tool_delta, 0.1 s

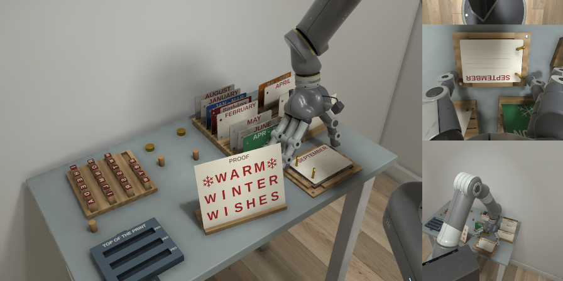R 243 653 823, 12 97 -22, -85 -1 -52, 147, tips 0 -86 176, 30 123 158, 0 83 178, -30 125 157. Base. Camera 692, -1 60 80, 100 2 0

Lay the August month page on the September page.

R500500498499499500499t500500500i500502499m500500500r500499500 B500500500
